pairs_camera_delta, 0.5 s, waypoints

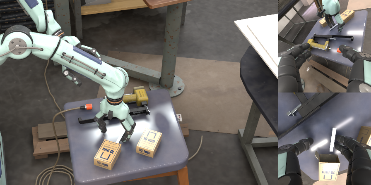R -98 159 1808, -4 73 68, 93 27 -24, 69, tips 0 -47 175, 15 45 176, -15 45 177. L -210 -82 1875, 64 77 6, -74 63 -23, 91, tips 0 58 177, 15 -56 178, -15 -56 178. Camera 1852, 4 -73 -68

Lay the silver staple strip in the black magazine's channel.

R: position x=+7 y=+7 z=-7 rotation rx=+1.6 ry=+1.6 rz=-1.6 grip=-18 thumb thumb_x=+0 thumb_y=+10 thumb_z=-16 index index_x=+0 index_y=-10 index_z=-16 middle middle_x=+0 middle_y=-10 middle_z=-16 | L: position x=+0 y=+0 z=+0 grip=-1 thumb thumb_x=+0 thumb_y=+0 thumb_z=+0 index index_x=+0 index_y=+0 index_z=+0 middle middle_x=+0 middle_y=-1 middle_z=+0
